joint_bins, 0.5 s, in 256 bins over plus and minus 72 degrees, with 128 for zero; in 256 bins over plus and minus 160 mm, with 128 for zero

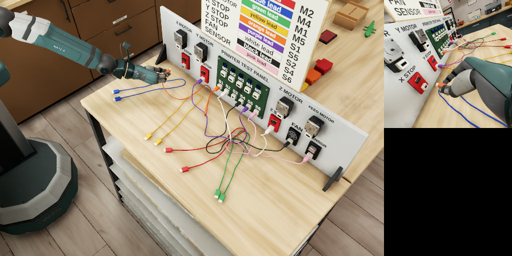R joints -49 60 68 -15 75, 574 653 69, 0 89 -46, 100 -3 -6, 1, tips 16 34 125, 17 56 126, 6 44 66. Torso joints 610. Base. Camera 1394 35 1009, -46 42 -78, 68 73 -1

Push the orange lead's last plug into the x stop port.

125 146 97 143 128 0 128 131 127 128 125 126 128 129 126 128 128 128 128
